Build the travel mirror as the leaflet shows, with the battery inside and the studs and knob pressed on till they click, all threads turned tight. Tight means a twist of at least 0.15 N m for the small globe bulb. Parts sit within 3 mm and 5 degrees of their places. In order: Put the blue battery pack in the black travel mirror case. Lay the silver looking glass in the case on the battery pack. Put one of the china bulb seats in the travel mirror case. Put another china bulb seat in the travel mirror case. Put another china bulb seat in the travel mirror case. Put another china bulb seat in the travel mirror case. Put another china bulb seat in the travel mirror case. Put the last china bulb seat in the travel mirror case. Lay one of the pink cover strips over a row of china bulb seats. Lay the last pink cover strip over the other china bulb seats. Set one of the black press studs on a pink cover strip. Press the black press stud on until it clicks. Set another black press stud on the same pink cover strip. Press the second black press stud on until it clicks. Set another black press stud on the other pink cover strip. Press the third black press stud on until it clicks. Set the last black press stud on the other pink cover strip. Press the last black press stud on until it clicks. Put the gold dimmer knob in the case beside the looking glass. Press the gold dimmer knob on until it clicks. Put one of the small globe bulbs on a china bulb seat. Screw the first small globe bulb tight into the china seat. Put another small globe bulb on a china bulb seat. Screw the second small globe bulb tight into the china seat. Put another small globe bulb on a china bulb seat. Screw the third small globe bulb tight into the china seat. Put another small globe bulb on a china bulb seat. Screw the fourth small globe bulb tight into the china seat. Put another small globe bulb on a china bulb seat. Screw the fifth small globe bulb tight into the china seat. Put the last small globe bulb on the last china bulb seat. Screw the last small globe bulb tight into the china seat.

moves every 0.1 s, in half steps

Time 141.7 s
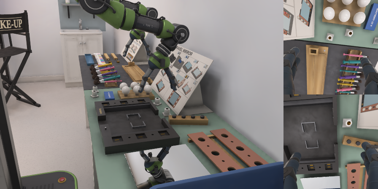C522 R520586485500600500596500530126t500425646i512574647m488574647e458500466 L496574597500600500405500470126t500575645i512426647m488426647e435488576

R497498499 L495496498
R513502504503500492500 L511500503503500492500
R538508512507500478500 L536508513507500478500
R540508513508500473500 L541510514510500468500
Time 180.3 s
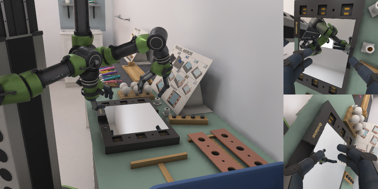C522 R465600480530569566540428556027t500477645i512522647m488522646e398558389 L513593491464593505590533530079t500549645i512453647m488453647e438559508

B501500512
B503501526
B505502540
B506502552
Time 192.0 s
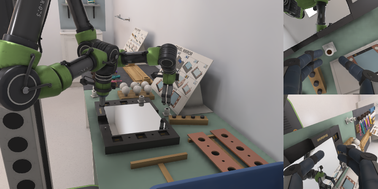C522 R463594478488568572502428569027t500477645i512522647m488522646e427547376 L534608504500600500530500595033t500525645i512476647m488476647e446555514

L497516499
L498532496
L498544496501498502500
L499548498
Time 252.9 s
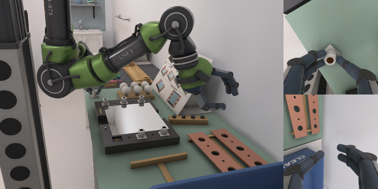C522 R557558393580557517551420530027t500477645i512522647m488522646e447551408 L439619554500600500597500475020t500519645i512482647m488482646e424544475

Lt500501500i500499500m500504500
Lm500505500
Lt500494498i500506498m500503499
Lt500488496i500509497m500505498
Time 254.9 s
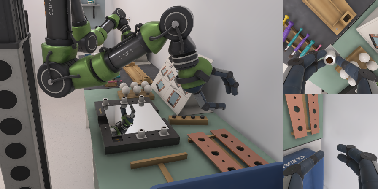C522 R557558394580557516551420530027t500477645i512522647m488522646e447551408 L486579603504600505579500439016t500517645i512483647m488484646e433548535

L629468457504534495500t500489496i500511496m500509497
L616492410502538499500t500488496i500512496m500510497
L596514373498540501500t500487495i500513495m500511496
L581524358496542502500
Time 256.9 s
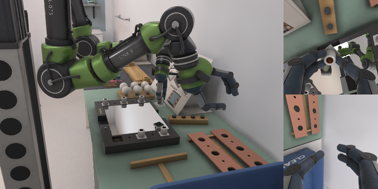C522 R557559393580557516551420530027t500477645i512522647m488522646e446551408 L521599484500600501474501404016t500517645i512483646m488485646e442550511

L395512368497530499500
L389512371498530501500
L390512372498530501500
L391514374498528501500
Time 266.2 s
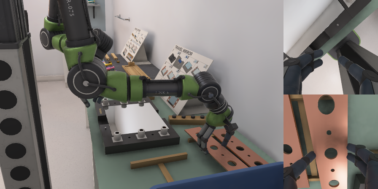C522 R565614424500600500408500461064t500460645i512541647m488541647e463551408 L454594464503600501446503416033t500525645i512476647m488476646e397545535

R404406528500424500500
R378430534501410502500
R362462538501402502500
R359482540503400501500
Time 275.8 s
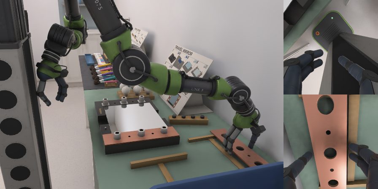C522 R592621431500600500405500468078t500452646i512546647m488546647e493543413 L421590455504600501446503416033t500525645i512476647m488476646e418542554

hold
Rt500504500i500495500m500495500
Rt500504500i500495500m500495500
Rt500504500i500495500m500495500
Ri500497500m500497500
Rt500512498i500491499m500491499
Rt500521496i500485498m500485498
Rt500523495i500483497m500483497
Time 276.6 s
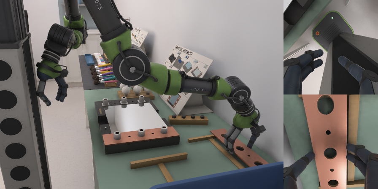C522 R592621431500600500405500468065t500458645i512540647m488540647e493543413 L421590455504600501446503416033t500525645i512476647m488476646e418542554

R495484503t500523496i500480497m500480497
R489456506500496500500t500523496
R477426517500490500500
R462400531500480500500
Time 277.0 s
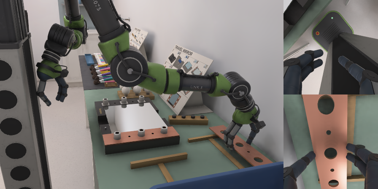C522 R591616432500600500406500466064t500459645i512540647m488540647e491544412 L421590455503600501446503416033t500525645i512476647m488476646e418542554

R434400550500472500500
R408416571500464500500
R386446589500458500500
R375472597500452500500
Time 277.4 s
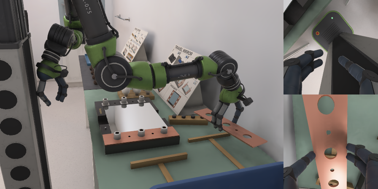C522 R578601443501600500414500449064t500459645i512540647m488540647e478548413 L421590455503600501446503416033t500525645i512476647m488476646e418542554

R370488602500448500500
R369496603501446502500
R368500605501444502500
R367500604501444502500
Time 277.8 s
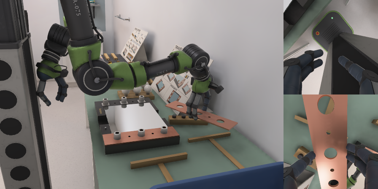C522 R556600460501600499433500425064t500459645i512540647m488540647e465551412 L421590455503600501446503416033t500525645i512476647m488476646e418542554

R367500604501442502500
R367500604501442502500
R368500605501442502500
R367500604501442502500
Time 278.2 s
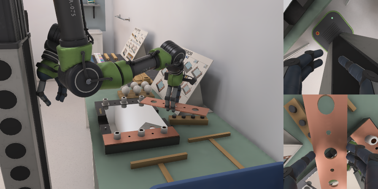C522 R534600478501600499462500407064t500459645i512540647m488540647e458551410 L421590455504600501446503416033t500525645i512476647m488476646e418542554

R367500604501444502500
R367500604501444502500
R367498604501446502500
R367498604501450502500
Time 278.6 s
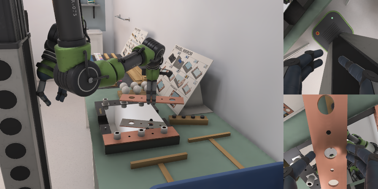C522 R512600495501600499494499400064t500459645i512540647m488540647e457551410 L421590455504600501446503416033t500525645i512476647m488476646e418542554

R372500601501454502500
R380504594501460502500
R394510582501466502500
R410518570503474501500
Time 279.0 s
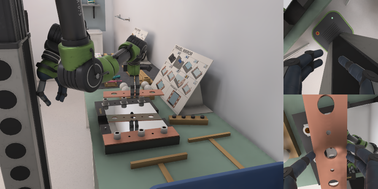C522 R493601510501600499516499401064t500459645i512540647m488540647e458551416 L421590455504600501446503416033t500525645i512476647m488476646e418542554

R433528553503482501500
R455538535501488502500
R475534517
R489522506
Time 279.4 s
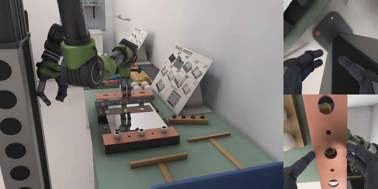C522 R482607519501600499527499404064t500459645i512540647m488540647e458550421 L421590455504600501446503416033t500525645i512476647m488476646e418542554

R496508500
hold
hold
hold
R498500496502500499500
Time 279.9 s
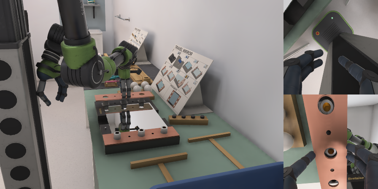C522 R482608519500600499527499404064t500459645i512540647m488540647e458550421 L421590455504600501446503416033t500525645i512476647m488476646e418542554

R498502496
R498504496
R498506496
R499508498
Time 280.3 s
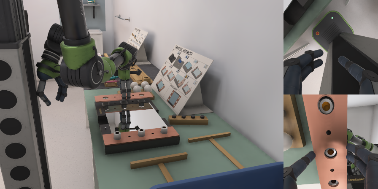C522 R482609519501600500527500404064t500459645i512540647m488540647e458551420 L421590455504600501446503416033t500525645i512476647m488476646e418542554

R499510498
R499510498
R499510498
R499510498
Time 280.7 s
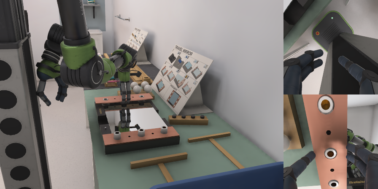C522 R482612519501600500527500404064t500459645i512540647m488540647e458550420 L421590455504600501446503416033t500525645i512476647m488476646e418542554

R499510498
R499510498
R499510498
R497508499
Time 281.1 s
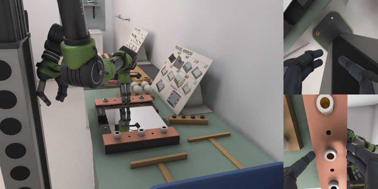C522 R482614519501600500527500404064t500459645i512540647m488540647e458550420 L421590455504600501446503416033t500525645i512476647m488476646e418542554

R497508499
hold
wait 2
R499502498t500511499i500490499m500490499
Rt500501500i500500501m500500501
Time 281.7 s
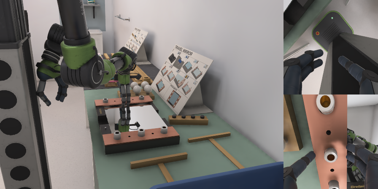C522 R482615519501600500527500404064t500459645i512540647m488540647e458550421 L421590455504600501446503416033t500525645i512476647m488476646e418542554

Rt500499500i500502500m500502500
Rt500498500i500503500m500503500
Rt500497500i500504500m500504500
Rt500495500i500505500m500505500
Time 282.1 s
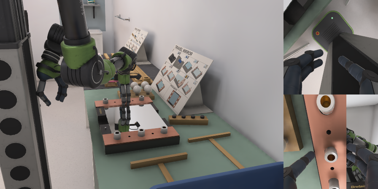C522 R482615519501600500527500404069t500456645i512543647m488542647e458550421 L421590455504600501446503416033t500525645i512476647m488476646e418542554

Ri500505500m500506500
Ri500505499
Rm500504499
hold
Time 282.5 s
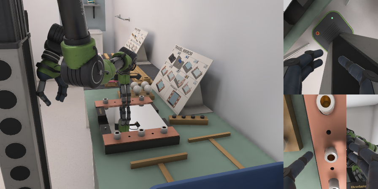C522 R482615519501600500527500404077t500453645i512548646m488547647e458550421 L421590455504600501446503416033t500525645i512476647m488476646e418542554

R498500496i500499500m500503500
R498498496m500502500
hold
R499498498m500500501
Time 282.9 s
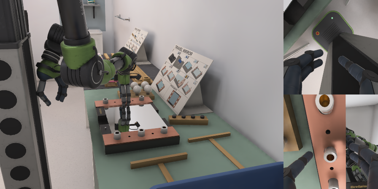C522 R481615519501600500527500404078t500453645i512547646m488549646e458550420 L421590455504600501446503416033t500525645i512476647m488476646e418542554

Rm500498500
hold
Rm500497500
hold
R499496498t500505500i500495500m500495500
R499488498t500512500i500488500m500488500
R501478497t500512500i500488500m500488500
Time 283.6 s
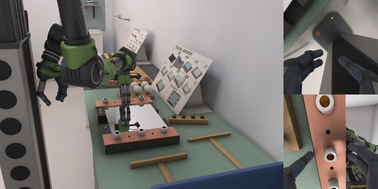C522 R481614519501600500527500404069t500457645i512543646m488543646e458550420 L421590455504600501446503416033t500525645i512476647m488476646e418542554

R508460494500502500500t500512500i500488500m500488500
R519444488500504500500t500512500i500488500m500488500
R542430476500510500500t500512500i500488500m500488500
R565428461500516500500t500511500i500488500m500488500
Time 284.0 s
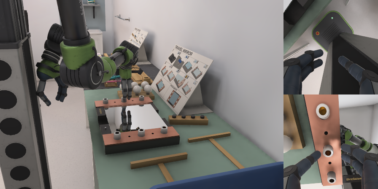C522 R484606517501600500525500403039t500472645i512528647m488528647e458551419 L421590455504600501446503416033t500525645i512476647m488476646e418542554

R594442446500522500500t500503500i500498500m500498500
R614462433498526501500t500509497i500493498m500493498
R628482426498530501500t500501500i500499500m500499500
R632492424497532499500t500509497i500493498m500493498
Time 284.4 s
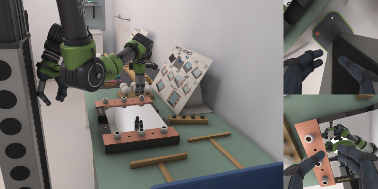C522 R502598507500600500511500401023t500480644i512521646m488521646e460551416 L421590455504600501446503416033t500525645i512476647m488476646e418542554

R632498424497532499500t500499502i500499501m500499501
R631500427497532499500t500503500i500497500m500497500
R622502432499528498500t500509497i500492498m500492498
R612506437499524498500t500498501i500500501m500501501
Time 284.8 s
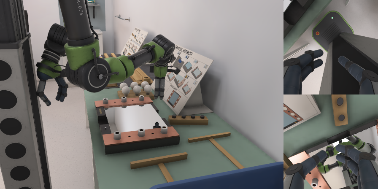C522 R525598495499600499492499400016t500484644i512517646m488517646e463551417 L421590455504600501446503416033t500525645i512476647m488476646e418542554

R592514447499518498500i500502501
R574526457499514498500
R548534470499508498500
R526536484
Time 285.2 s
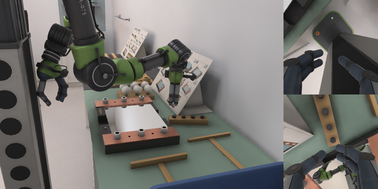C522 R539602487499600499483499401022t500480646i512519646m488519647e468550418 L421590455504600501446503416033t500525645i512476647m488476646e418542554

R510526493499502498500
hold
R499504498
hold
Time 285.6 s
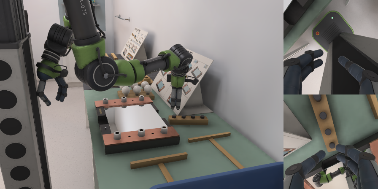C522 R540605486500600499482499402022t500480646i512519646m488520647e468550418 L421590455504600501446503416033t500525645i512476647m488476646e418542554

hold
hold
R496516497
R495532496
